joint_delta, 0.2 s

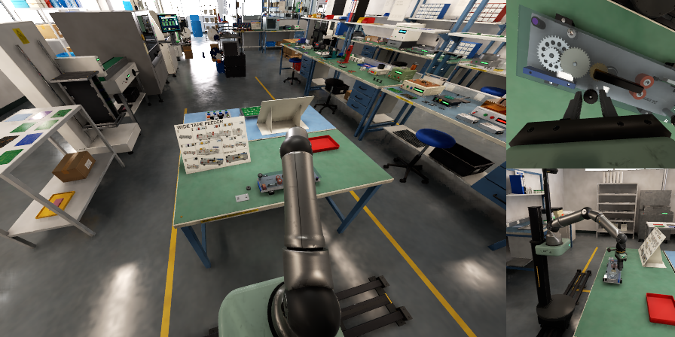R joints 12 63 -21 60 22 60 121, 669 -254 871, 0 0 -100, -44 90 0, 32. Torso joints 551. Base. Camera 13 132 1567, 70 -16 -70, -22 -98 0

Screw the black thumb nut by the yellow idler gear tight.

R523492550500448493268500 B500500500
